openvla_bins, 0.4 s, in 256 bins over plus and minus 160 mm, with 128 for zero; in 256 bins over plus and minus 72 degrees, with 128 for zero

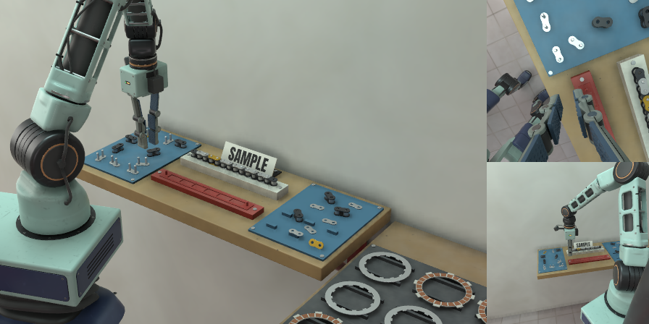R -227 -59 1927, 0 89 45, 70 -32 64, 20. Base. Camera 1846, 0 -89 -47

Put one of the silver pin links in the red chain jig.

96 148 173 129 118 123 37 128 128 128
